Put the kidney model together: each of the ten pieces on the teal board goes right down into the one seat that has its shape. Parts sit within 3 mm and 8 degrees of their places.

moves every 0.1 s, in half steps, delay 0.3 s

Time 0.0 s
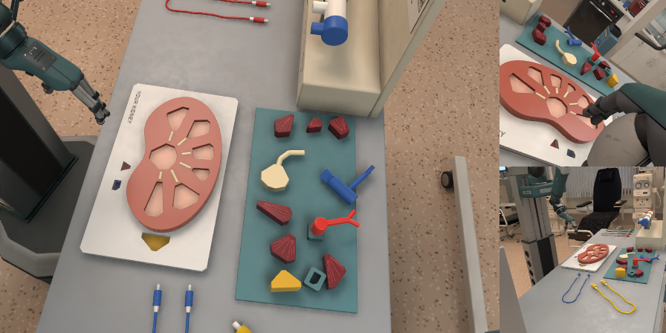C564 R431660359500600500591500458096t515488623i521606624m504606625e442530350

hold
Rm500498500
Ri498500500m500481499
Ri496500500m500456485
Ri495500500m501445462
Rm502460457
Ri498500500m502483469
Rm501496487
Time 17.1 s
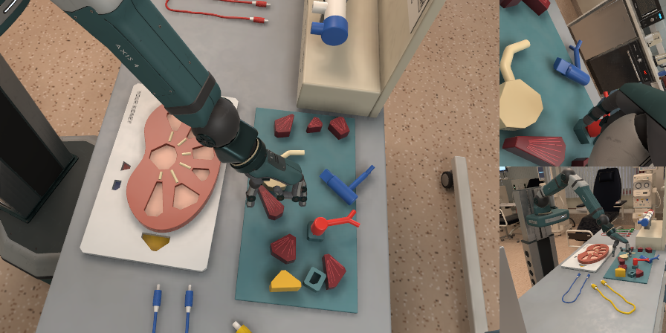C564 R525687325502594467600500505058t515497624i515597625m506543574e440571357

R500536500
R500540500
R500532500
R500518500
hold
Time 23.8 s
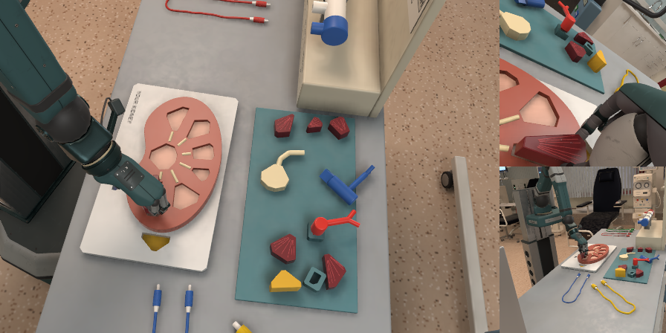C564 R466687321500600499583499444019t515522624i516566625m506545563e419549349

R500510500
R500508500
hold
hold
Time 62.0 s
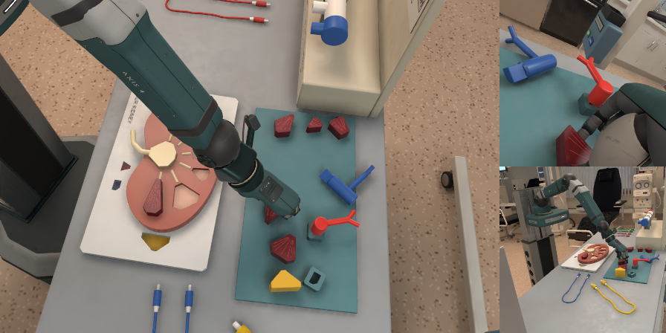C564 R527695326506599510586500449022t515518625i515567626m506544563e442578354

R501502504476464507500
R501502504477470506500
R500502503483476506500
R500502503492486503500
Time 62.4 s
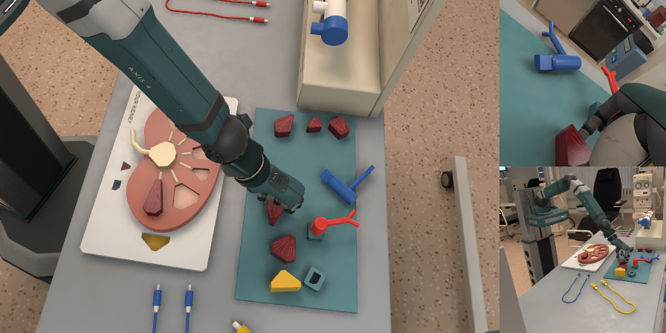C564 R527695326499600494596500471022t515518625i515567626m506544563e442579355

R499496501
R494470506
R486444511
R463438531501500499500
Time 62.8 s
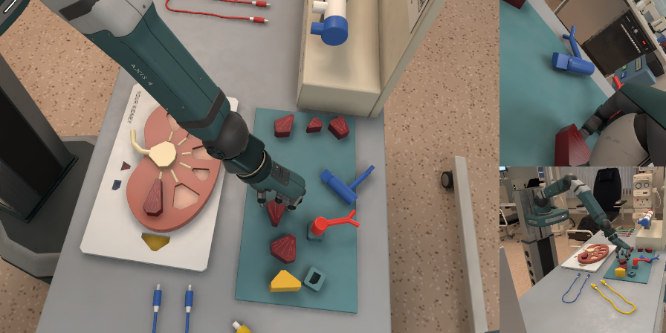C564 R527695326497599484599500485022t515518625i515567626m506544563e443579356

R439454552504502499500
R424476568507502499500
R420490572
R418498574507500501500
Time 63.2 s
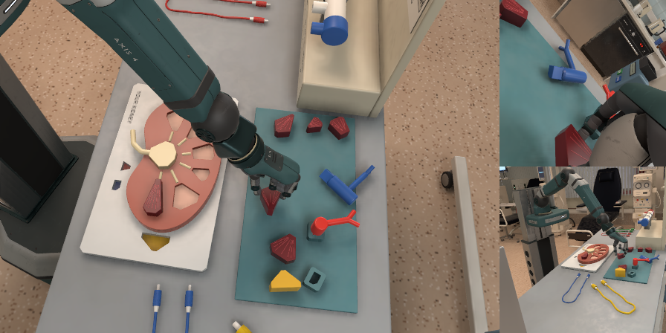C564 R520685332499599485599499485022t515518625i515567626m506544563e437565360

R417500575507500501500
R417502575508500500500
R417500575507498499500
R417500575507498501500
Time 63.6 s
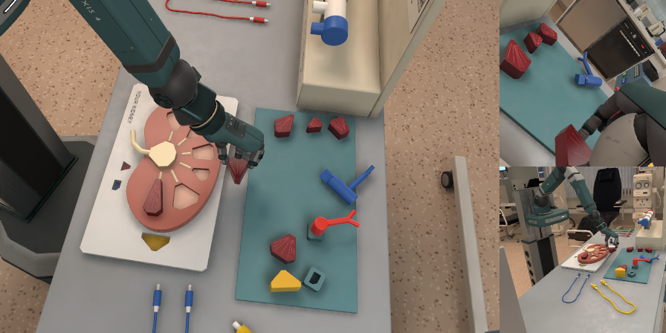C564 R505683345499599489599499485022t515518625i515567626m506544563e433557364

R418500577507496501500
R422500572507496501500
R427500568506496500500
R439500558506496500500
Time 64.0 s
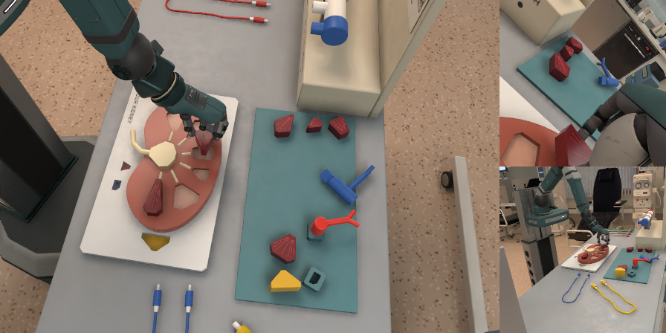C564 R487683361500600494599499486022t514518625i515567626m506544563e428549370

R453500544504496501500
R476502524
R492502511
R500500503
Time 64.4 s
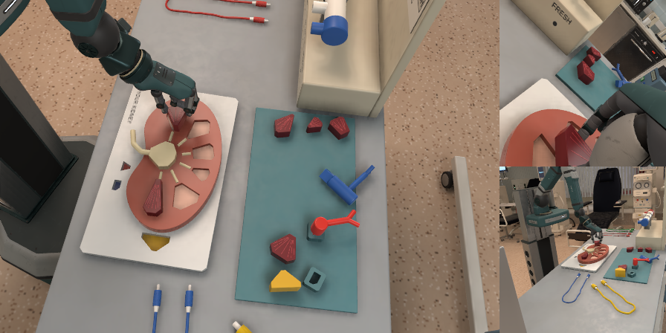C564 R472683374500600498599499489022t514518625i515567626m506544563e425545377

hold
R501502501500500500500
R506514503
R508524503503502500500
R507522501
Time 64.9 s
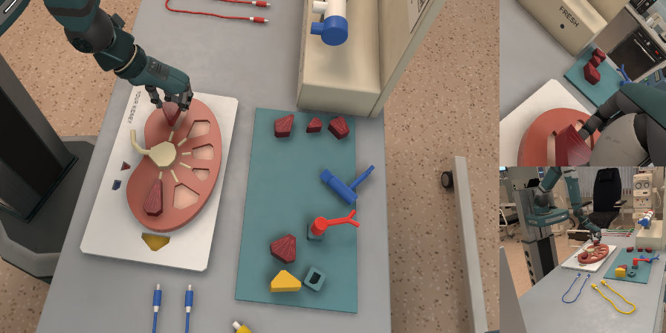C564 R471684375500600499599500490022t514518625i515567626m506544563e425545377

R503516500
R500510500
R500510500
R500510500
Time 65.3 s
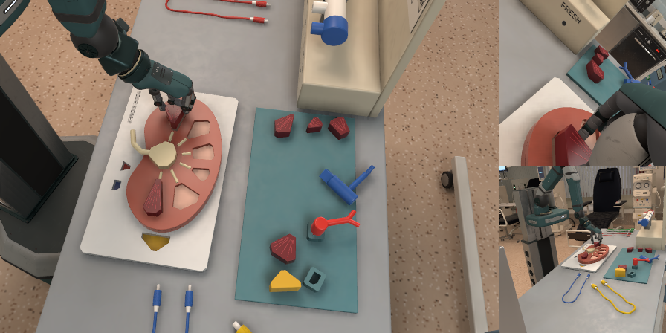C564 R473687376499600500599500489022t514518625i515567626m506544563e428548377

R499508499
R499504499
hold
hold
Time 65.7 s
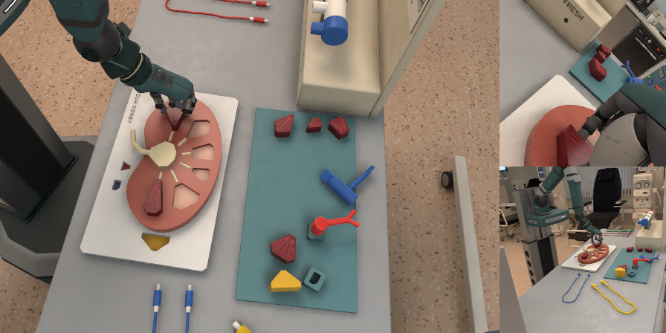C564 R473690376500600500599500489022t514518625i515567626m506544563e430550377

Rt501507499i501493498m500501500
R500502500t500502500i500498500
R500500500t500499500i500501500m500499500
R500494500t500497500i500503500m500499500
R500478500t500495500i500505500
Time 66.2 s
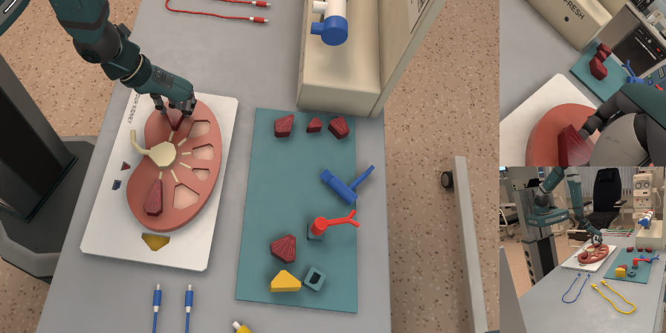C564 R472690376500600500599500489022t514518625i515567625m506544563e430550377

R500466500t500492500i500513500m500500505
R499474499t501496500i501511500m500500508
Rt501501500i501506500m500500509
hold
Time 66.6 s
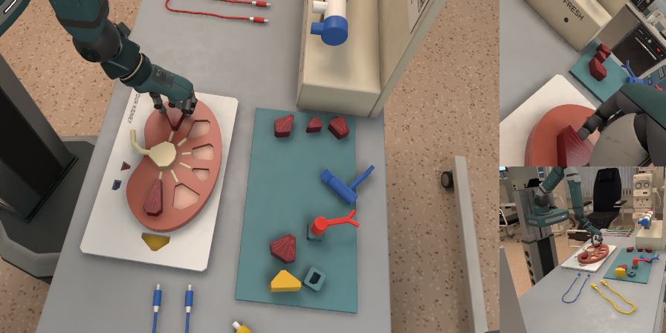C564 R473689376500600500599500489027t514515625i515570626m506544563e429549377

Rm500500503
R501498496501502499500t500506500i499495500m500500502
R513496476504512496500t500505499i500496499m500500501
R527496450508524494500t500504500i500496500m500500501
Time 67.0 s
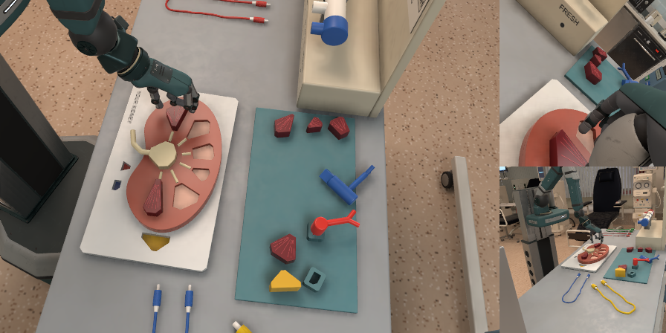C564 R472685376500600500599500489034t515512625i515580626m506543572e427546377

R539494426511534491500t500503500i500496500
R545494409514540489500t500506499i500493499m500500498
R548492401516544487500t500502500i500498500m499500500
R549492397516542487500t500499500i500502500m500500501
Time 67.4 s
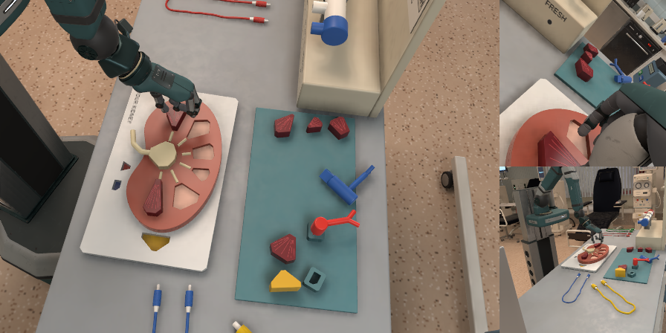C564 R476685369503600504597498477026t515518624i515575625m506543574e427547373

R549492397514540486500
R546494397514540486500
R546494397514538483500i500501500
R548494398514536483500
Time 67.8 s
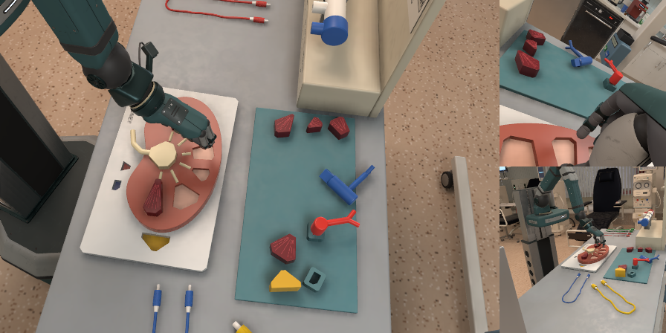C564 R486683353512599511588495452022t515520624i515572625m506543574e427549365

R548494398514536483500
R548492398514534483500
R546492399514532483500
R546494399513532482500
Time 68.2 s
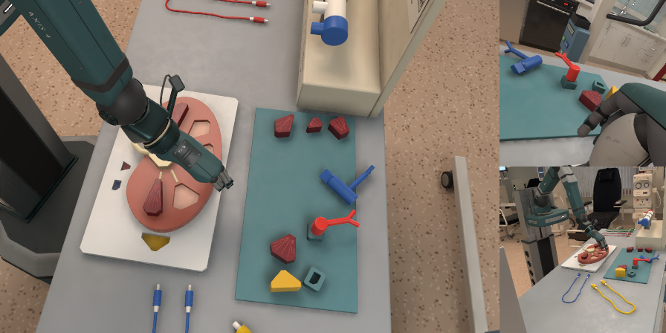C564 R497682333526595517571493430025t515519624i515575625m506543574e428554357

R546494399513530482500
R546494399513530482500
R545494404513528482500
R541494411511526480500
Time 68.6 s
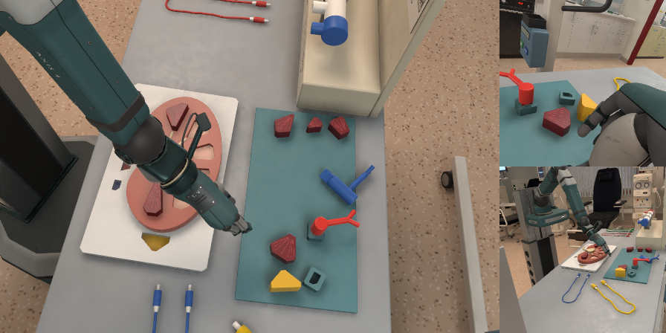C564 R508680313541589519551494414025t515519624i515575625m506543574e430561349

R534496426508520483500
R524498442506516489500
R513498467504508493500
hold
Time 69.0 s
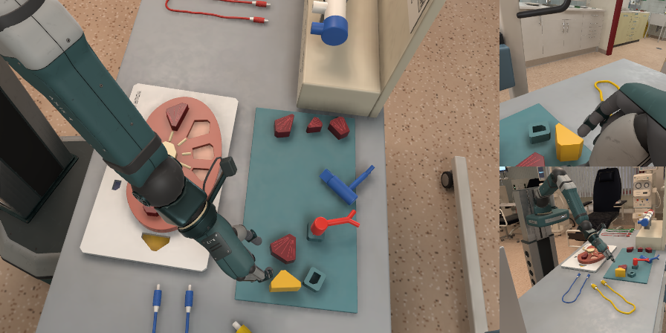C564 R518679294556581517533498406025t515519624i515575625m506543574e431570342

hold
R499500499
R501504499
R516520504
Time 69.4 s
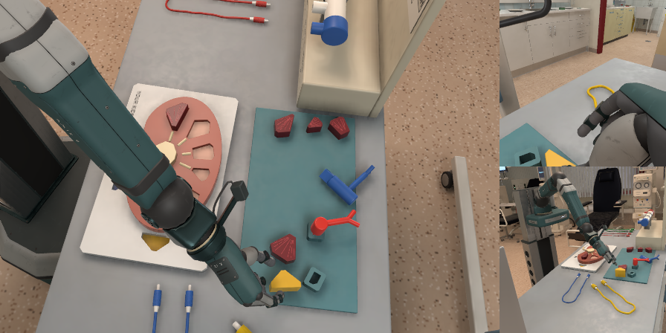C564 R522678286561577516526499403025t515519624i515575625m506543574e432574339

R527536510501498499500
R531548511501498499500
R527546510501498499500
R516540507
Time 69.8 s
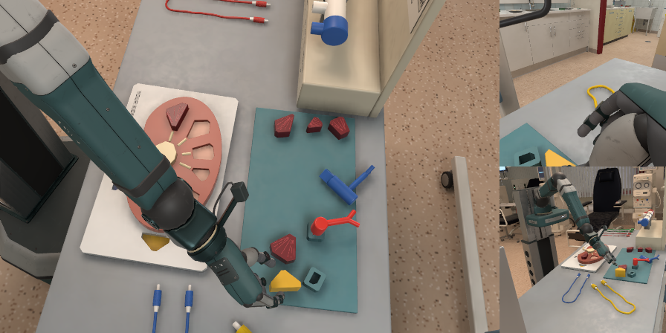C564 R523680286562577516526499403025t515519624i515575625m506543574e432576339

R506530503
R500518500
hold
R499500499
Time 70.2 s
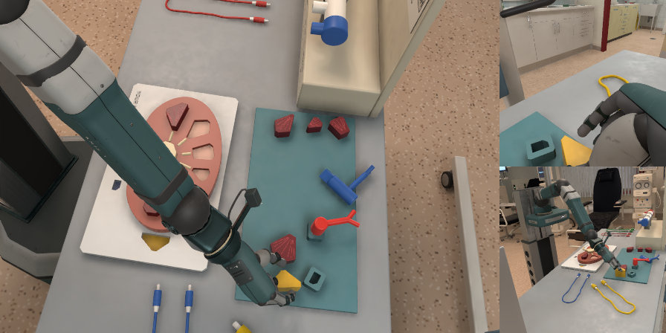C564 R528689289562577518527500404025t515519624i515575625m506543574e436585339

hold
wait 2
Rt500505500i500495500
hold
Rt500505500i500495500
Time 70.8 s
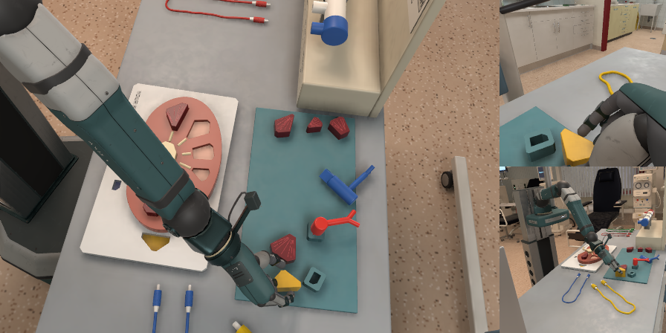C564 R528691289562576518527500404025t515519624i515575625m506543574e437587338

Rt500504500i500495500
Rt500504500i500495500
Rt500501500i500499500
Rt500504499i500495499m500500498
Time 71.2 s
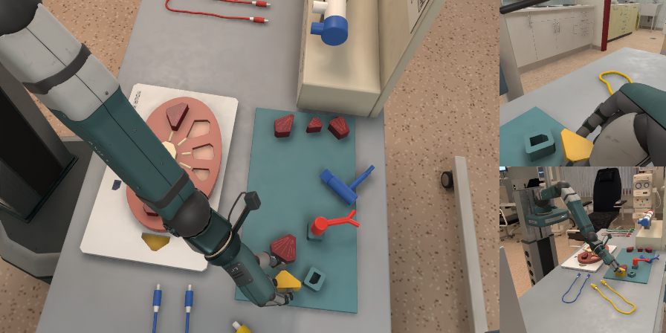C564 R528691289562576518527500404017t515524624i515569625m506543574e437587338

Rt500507498i501493498m500500497
R500500500499496504500m500500497
R499498499494490514500t501508498i501492498m500500497
R500498497490482524500m500500497
R499498496489476531500m500500497
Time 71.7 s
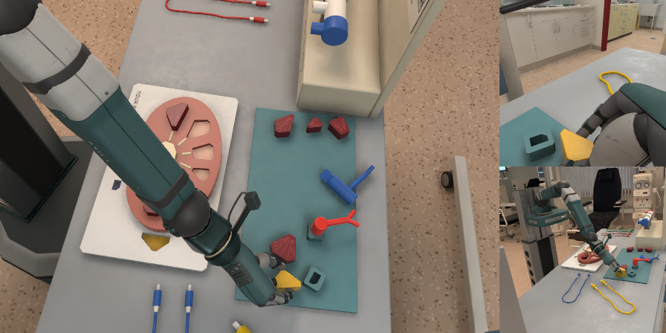C564 R528691289562577518528500404015t515525624i515568625m507543572e437587338

R499498496487474533500m500500497
R497498497486472531500
R499498499486470528500t500508499m500500497
R500498500483468525500
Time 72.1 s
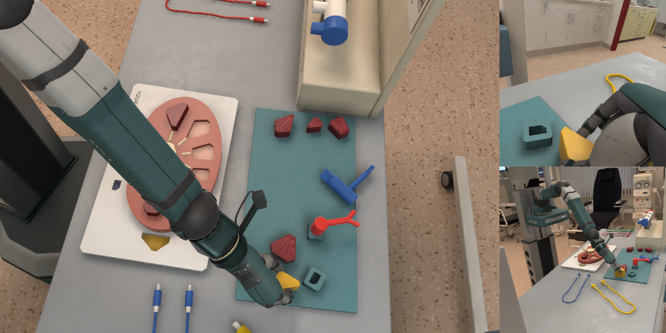C564 R527691288542589519542500409015t516525624i515568625m507543568e436587338

R501500501482466524500m500500497
R503500503483466523500
R504500501482466521500
R504500501480464520500m500501499
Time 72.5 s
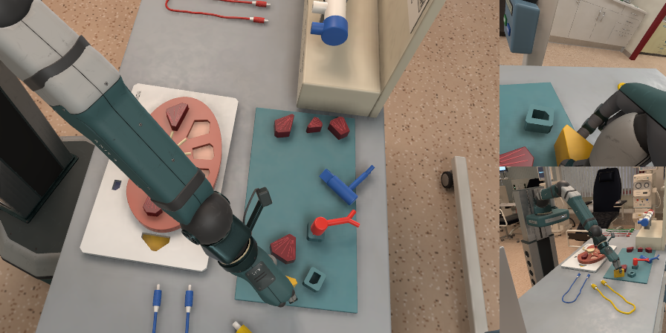C564 R527691288523596516559499420015t516525624i515568625m507544565e437587338

R504500504480464517500
R503502506479464516500
R503502506477464514500
R501502504479464513500
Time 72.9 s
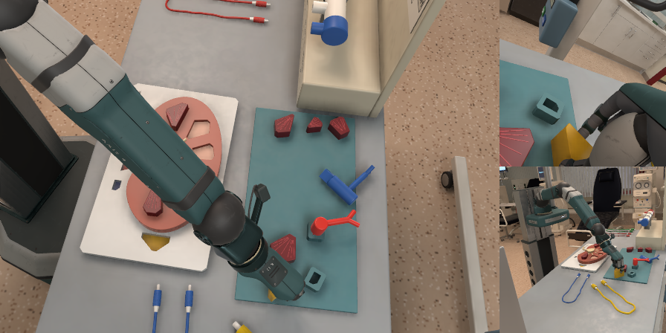C564 R526691288505600506578500437015t516526624i515568625m507544563e437589339

R501502504479468510500
R501502504483474509500
R500502503489482506500
hold
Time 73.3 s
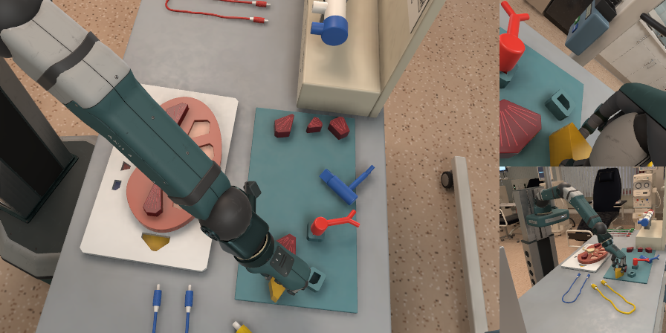C564 R527691288496599491591500459015t516526624i515568625m507544563e438590340

R500500500
R501500499500500500500
hold
hold
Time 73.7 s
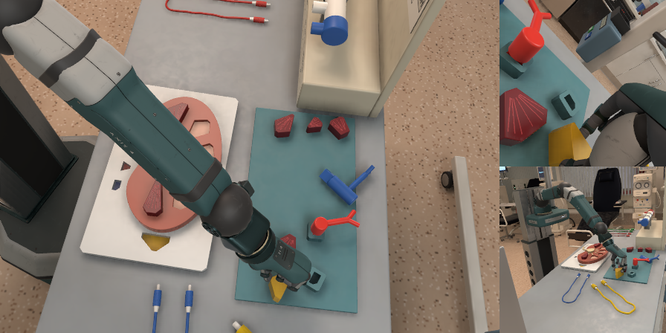C564 R527691288494598483595500469015t516526624i515568625m507544563e439590341

hold
Rt500504499i501496499
R500498500t501500500i500499500
Rt500498500i500502500
R500496500t500496500i500504500
R500490500i500504500
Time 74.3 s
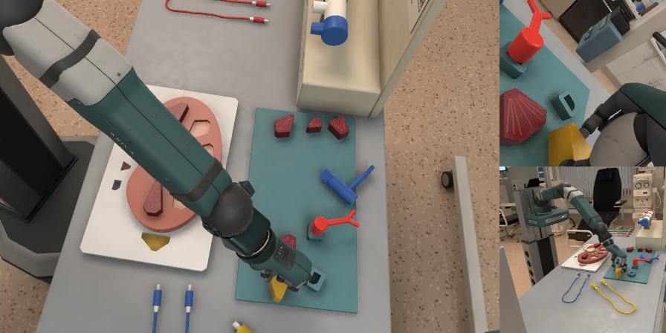C564 R527691288494598483595500469016t515525624i515568625m507544563e439590341

R499484499501502499500t500497500m500500501
R501482496507512496500m500499505
R504484493516524490500m500500506
R507482490523536486500i500501500m500500506
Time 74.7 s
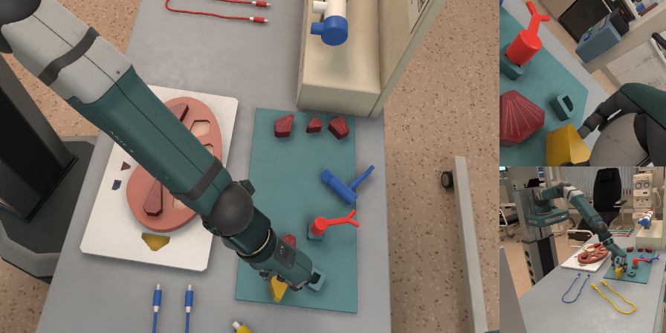C564 R527690288494598483595500469021t515521624i515572625m507544563e438589341

R507478490527542482500m500500506
R507478490527544482500
R507480490525542483500m500500503
R506484491523534486500
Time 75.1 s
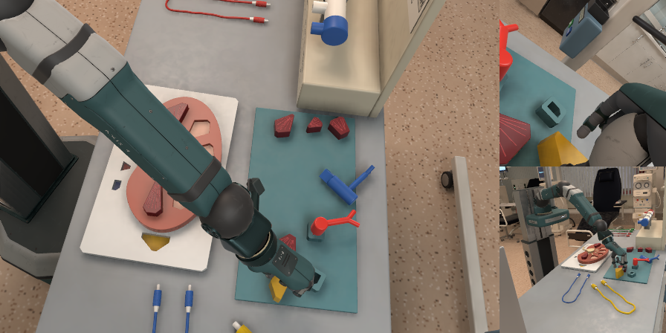C564 R528686287500600496587498451023t515520624i515573625m507544570e438587340

R504488493517526489500
R501494496510514493500
R501498499503506497500
R500500500
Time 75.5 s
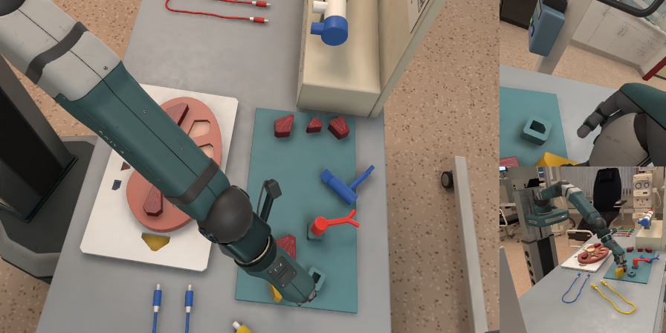C564 R530682286512599511570500429023t515520624i515573625m507544574e437586339

hold
R497502500
R490514504
R483526509
R483532509
